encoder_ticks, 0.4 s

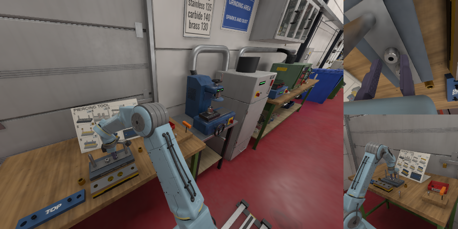R joints 0 34 24 91 -35 67 -68, 584 148 62, 1 0 -100, -98 20 -1, 34. Torso joints 450. Base. Camera 16 134 585, 73 -49 -48, -56 -83 0
2051,2440,2325,3086,1654,2809,1279,34,450,0,0,2048

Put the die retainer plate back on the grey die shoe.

2069,2344,2370,3230,1681,2756,1283,66,450,0,0,2048
